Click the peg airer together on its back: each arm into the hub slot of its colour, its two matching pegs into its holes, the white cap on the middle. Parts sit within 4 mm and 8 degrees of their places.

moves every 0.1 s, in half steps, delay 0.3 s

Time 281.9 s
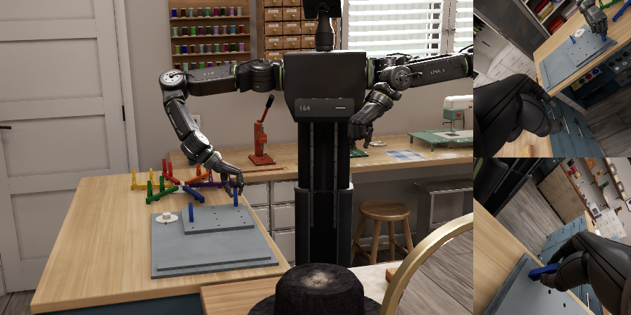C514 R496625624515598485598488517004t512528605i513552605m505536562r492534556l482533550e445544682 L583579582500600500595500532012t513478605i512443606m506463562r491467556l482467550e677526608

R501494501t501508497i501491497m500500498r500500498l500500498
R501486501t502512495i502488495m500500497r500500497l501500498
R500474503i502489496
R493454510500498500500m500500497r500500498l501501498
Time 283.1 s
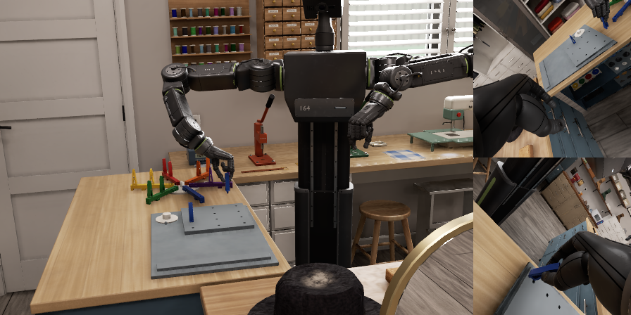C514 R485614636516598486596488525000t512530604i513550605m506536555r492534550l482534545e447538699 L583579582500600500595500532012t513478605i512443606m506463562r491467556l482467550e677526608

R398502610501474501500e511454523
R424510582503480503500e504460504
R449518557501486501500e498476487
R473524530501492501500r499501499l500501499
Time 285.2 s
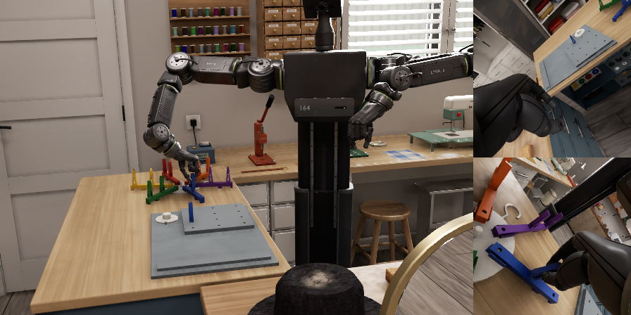C514 R458624665515598490589491544001t512531604i513550605m506537553r491535547l482535543e449531705 L583579582500600500595500532012t513478605i512443606m506463562r491467556l482467550e677526608

R500506503490508493500t503511496r500501500
R500510503490508493500
R501514501493508496500
R500520500
R500524500499504499500
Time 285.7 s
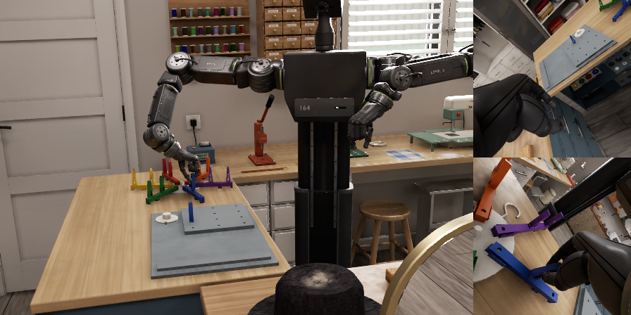C514 R458624665516598488590491543001t512531604i513550605m506537553r491536547l482535543e449531706 L583579582500600500595500532012t513478605i512443606m506463562r491467556l482467550e677526608

R500526500500504500500t503509497
R500522500
R500522500t502510497
hold
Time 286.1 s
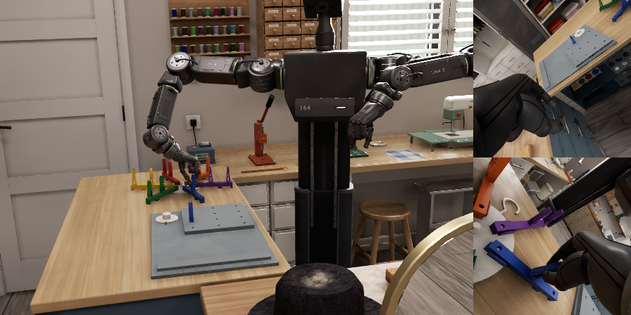C514 R458626665518597484591490540000t512532603i513551605m506537553r491536547l482535543e449531705 L584579582500600500595500532012t513478605i512443606m506463562r491467556l482467550e677526608

hold
hold
R500510500t502508498i501491498m500500501
R501502501t500503499i500497499
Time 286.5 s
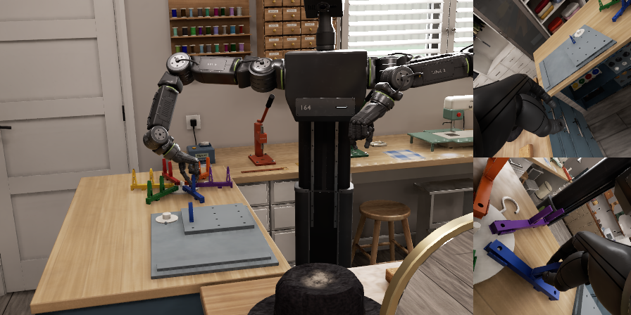C514 R458626665517597484592490539000t511531603i513550605m506538552r491536547l482535543e449532705 L584579582500600500595500532012t513478605i512443606m506463562r491467556l482467550e677526608

R501500501t500499500i500501500
R503498503t500499500i500501500
R503490503t500498500i500502500
R503478503t500498500i500502500
R503450503t500497500i500503500
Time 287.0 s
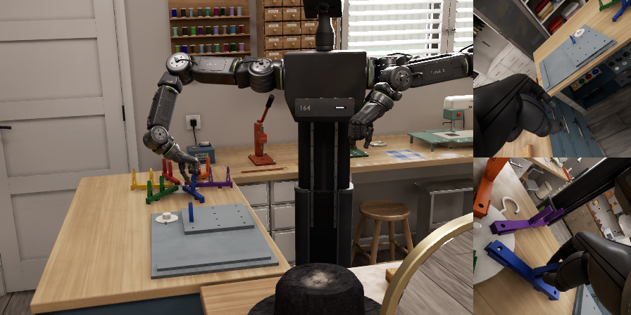C514 R458626665517597484592490539002t511530603i513551605m506538552r491536547l482535543e449531706 L583579582500600500595500532012t513478605i512443606m506463562r491467556l482467550e677526608

R503428500t500497500i500501500
R504424490500502500500t501496500i500501500m500499504r500500501l500500502
R504436471499504499500t502496501i500501500m500498506r500498505l500498504
R506460436499506499500i500502500m500498506r500499504l501498505
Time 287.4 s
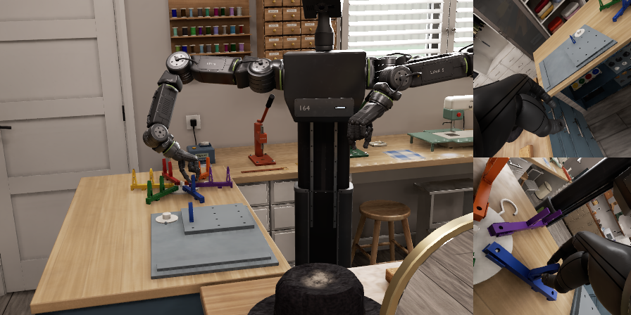C514 R458622665517597484592490539007t511527604i513554605m506538553r491536547l482535543e450528709 L583579582500600500595500532012t513478605i512443606m506463562r491467556l482467550e677526608

R510480402499510499500m500500504r500498506l500499503
R514492365500512497500t500499500m499501504
R516498342500516497500r500499504l500500501
R518498328497516497500r500500502l500500501
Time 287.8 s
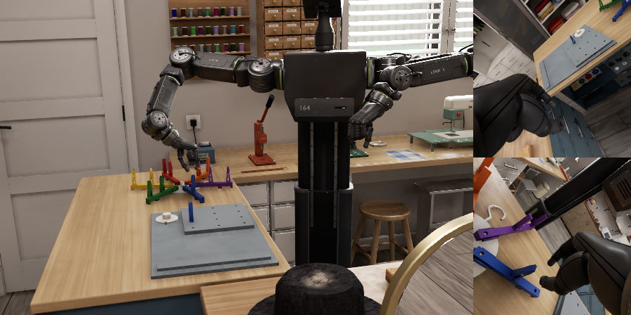C514 R458612659517597483592490537011t512523604i513556605m506536559r491535551l482534547e450528709 L583579582500600500595500532012t513478605i512443606m506463562r491467556l482467550e677526608

R519498323497518497500m500500501
R520498322496518499500l501500501
R519498323496518499500l501499502
R518498333497518500500l501500501
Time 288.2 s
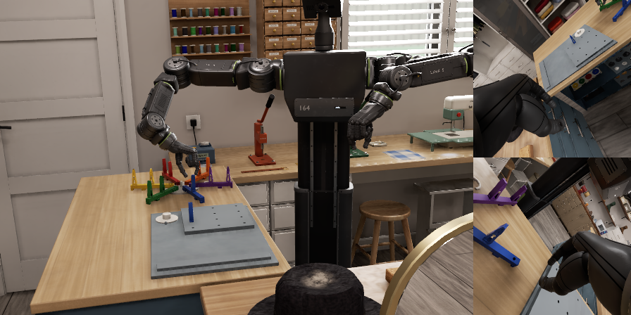C514 R460612635517597482595489530012t512522604i513557605m505537562r492534555l481534548e446538693 L583579582500600500595500532012t513478605i512443606m506463562r491467556l482467550e677526608

R516500350497516500500l500500501e515544382
R514506386497512500500e517532403
R510514420497508500500
R506520457l500499500
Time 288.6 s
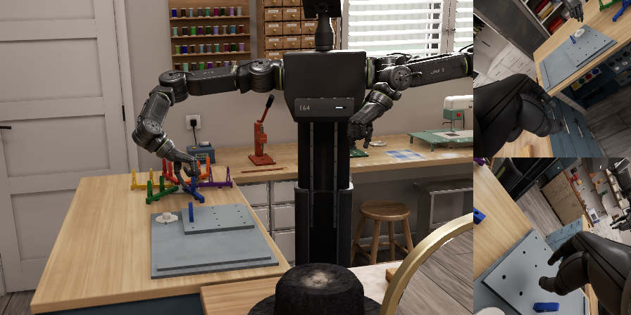C514 R462612610517597480597488522012t512522604i513557605m505537562r492534555l482533550e445545678 L583579582500600500595500532012t513478605i512443606m506463562r491467556l482467550e677526608

R503522481
hold
hold
R501502501
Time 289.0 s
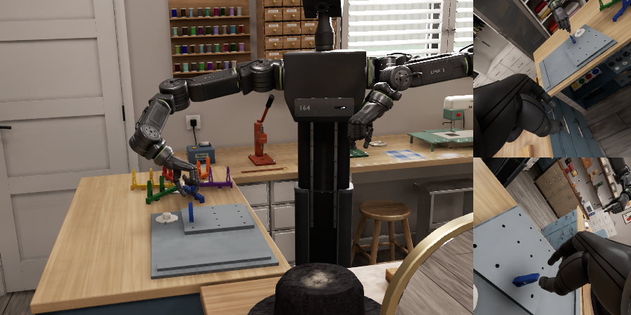C514 R463614594516596479598487517012t512522604i513557605m505537562r492534555l482533550e448550664 L583579582500600500595500532012t513478605i512443606m506463562r491467556l482467550e677526608

hold
hold
hold
R502514504
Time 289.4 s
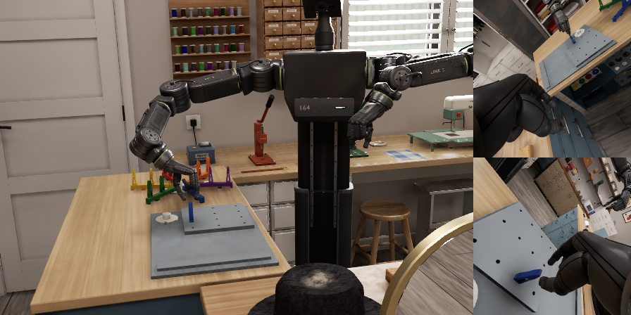C514 R463616593516596478598488517012t512522604i513557605m505537562r492534555l482532550e448551664 L583579582500600500595500532012t513478605i512443606m506463562r491467556l482467550e677526608

R502530504
R500540503500502500500
R501540501
R501534501
R503526503
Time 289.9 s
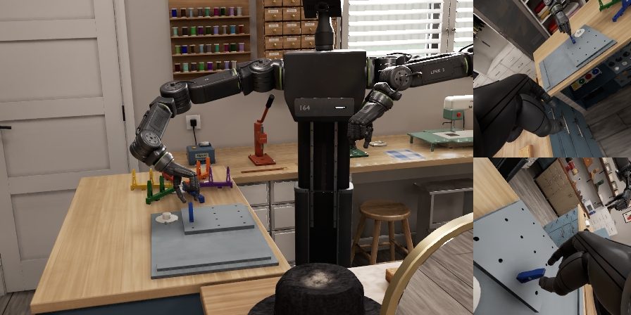C514 R463619593516596478598488517012t512522604i513557605m505537562r492534555l482532550e448552663 L583579582500600500595500532012t513478605i512443606m506463562r491467556l482467550e677526608

R503516503
hold
hold
hold
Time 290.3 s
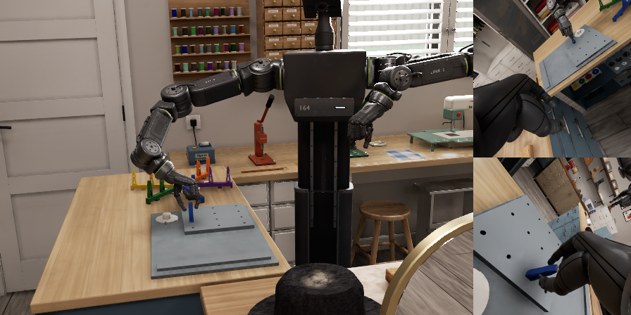C514 R463624593516596478598488516012t512522604i513557605m505537562r492534555l482532550e449554662 L583579582500600500595500532012t513478605i512443606m506463562r491467556l482467550e677526608

R501498501
hold
Rt500504500i499496500
R501500501
Rt500504500i500496500
R501502501t500504500i500495500
Rt500504500i501495500
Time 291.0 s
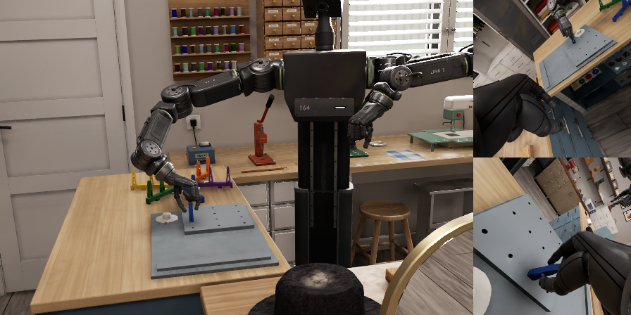C514 R463625593516596478598488516010t512524604i513555605m505537562r492534555l482532550e449555662 L583579582500600500595500532012t513478605i512443606m506463562r491467556l482467550e677526608

Rt500504500i501495500
R501496501t500501500i500499500
Rt501504498i501495498
R501490501t501508497i501491496m500500498r500500498l501501498
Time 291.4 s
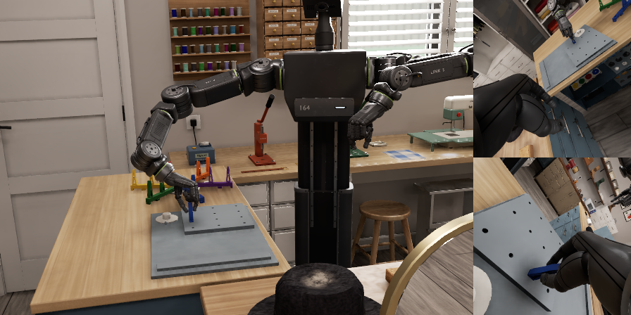C514 R463625593516596478598488516003t513528605i513550606m505537562r492534555l482532550e450555661 L583579582500600500595500532012t513478605i512443606m506463562r491467556l482467550e677526608

R503484503t501512496i502488496m500500497
R502468507r500500497
R502448513496500502500i502490497m500500497l500500498
R502440534496498502500r500500498
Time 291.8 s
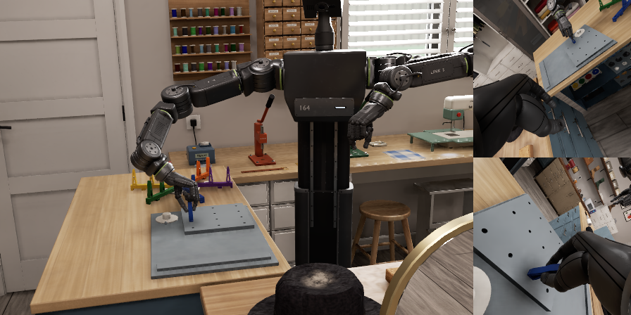C514 R463625593516596478598488516002t513529604i513549605m505537561r492534554l482533549e450555661 L583579582500600500595500532012t513478605i512443606m506463562r491467556l482467550e677526608

R502448561495496503500m500500497r500500498l500500498
R500466596496492502500
R498482628499486501500i501490496m500500497r500500498l501501498
R500492650500480500500
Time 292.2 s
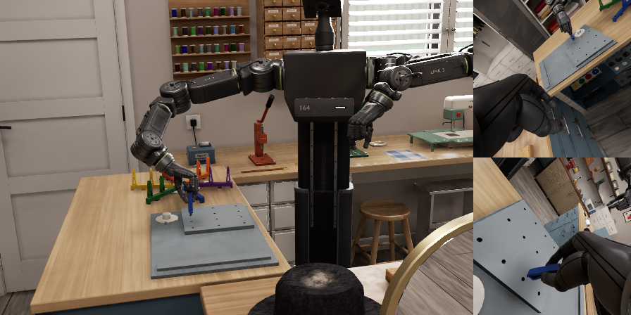C514 R463618596515596477598489516001t513529604i514549605m505537558r492534552l482533547e448552665 L583579582500600500595500532012t513478605i512443606m506463562r491467556l482467550e677526608

R503496661501474499500t502511496m500500498r500500498l500501498
R506498664503470500500
R509498661504470498500m500501498r500501498e506448592
R511500650504470498500e511458580
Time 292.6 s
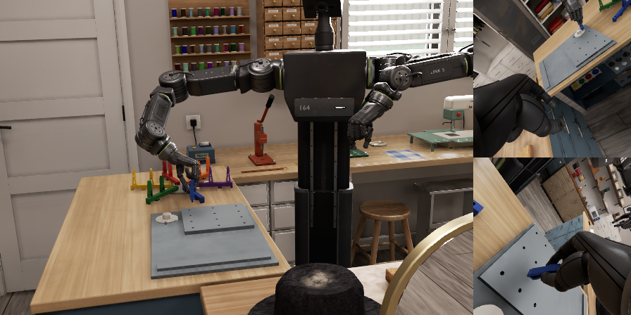C514 R463615615515596476597490524001t513529604i514549605m505537555r492534550l482534545e445544681 L583579582500600500595500532012t513478605i512443606m506463562r491467556l482467550e677526608

R511500628504474498500
R510506600504478498500
R508518566504484498500
R505524539504490498500
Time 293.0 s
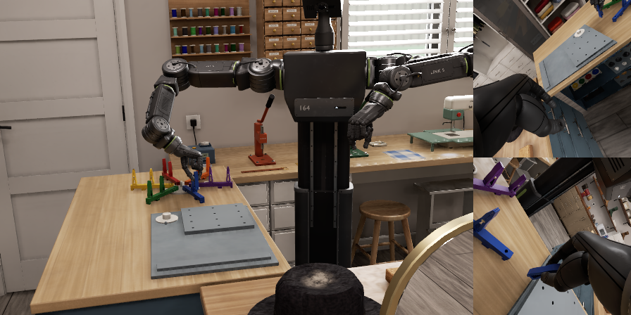C514 R464614642519596481591490540002t513529604i513549605m505538553r492534548l482535543e447534699 L583579582500600500595500532012t513478605i512443606m506463562r491467556l482467550e677526608

R502526518
R502518507
R502510504
hold
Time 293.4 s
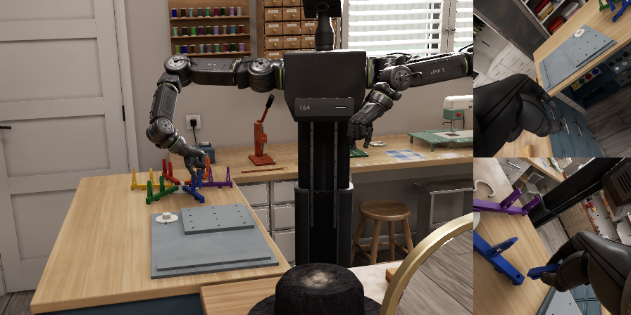C514 R465618651521596484588488546002t513529604i513549605m505538553r492534548l482535543e448533701 L583579582500600500595500532012t513478605i512443606m506463562r491467556l482467550e677526608

hold
hold
hold
R503500500499500501500
